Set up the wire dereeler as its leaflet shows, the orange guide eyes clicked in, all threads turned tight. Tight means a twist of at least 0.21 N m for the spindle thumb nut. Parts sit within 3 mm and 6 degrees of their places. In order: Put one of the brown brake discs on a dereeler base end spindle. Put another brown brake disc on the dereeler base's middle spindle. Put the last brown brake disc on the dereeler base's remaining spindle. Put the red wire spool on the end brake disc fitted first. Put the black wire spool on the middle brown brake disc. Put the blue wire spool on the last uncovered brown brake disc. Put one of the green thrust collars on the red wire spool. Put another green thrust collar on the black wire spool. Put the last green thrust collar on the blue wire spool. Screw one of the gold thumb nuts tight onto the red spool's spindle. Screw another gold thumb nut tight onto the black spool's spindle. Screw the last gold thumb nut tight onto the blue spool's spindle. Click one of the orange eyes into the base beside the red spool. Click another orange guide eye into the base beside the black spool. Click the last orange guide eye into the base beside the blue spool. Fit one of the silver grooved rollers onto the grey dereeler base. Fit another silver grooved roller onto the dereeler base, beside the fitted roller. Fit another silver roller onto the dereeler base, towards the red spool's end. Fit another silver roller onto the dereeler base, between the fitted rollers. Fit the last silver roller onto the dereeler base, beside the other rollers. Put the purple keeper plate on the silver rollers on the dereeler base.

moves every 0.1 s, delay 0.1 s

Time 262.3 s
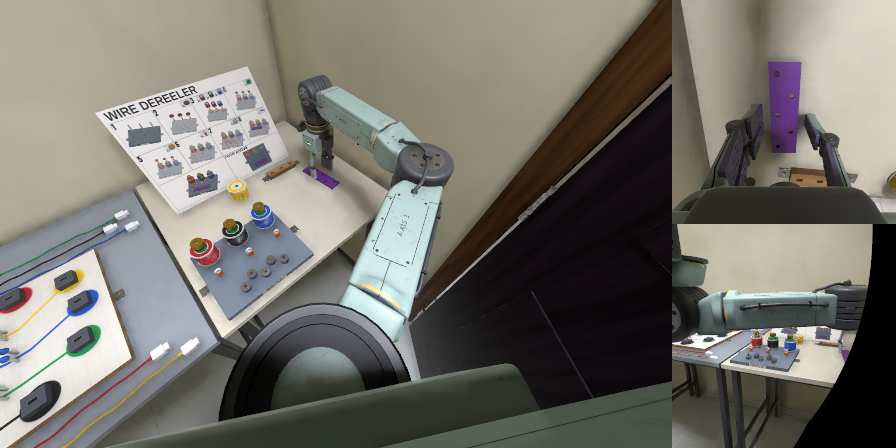C554 R488631405500600499436499423054e539573331 E490554

hold
hold
R500506500
R500512500
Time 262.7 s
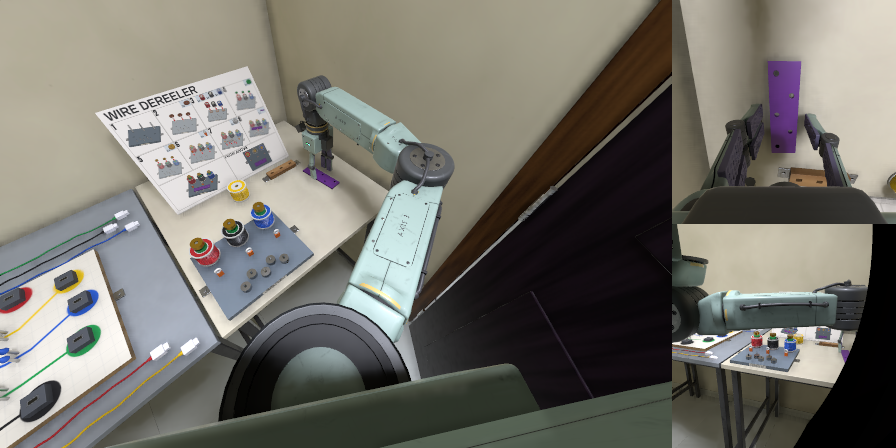C554 R488631405500600500436500423054e539573331 E490554

R500512499
R500508500500500500476
hold
hold
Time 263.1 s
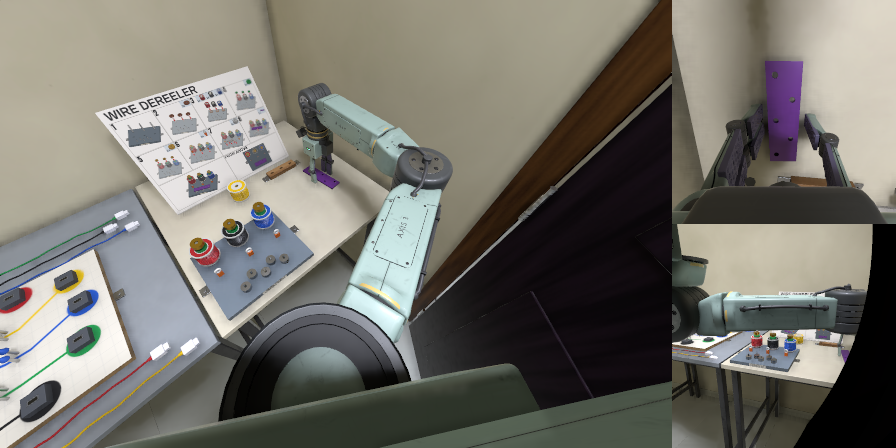C554 R488635405500600500436500423051e540575331 E490554

hold
hold
hold
hold
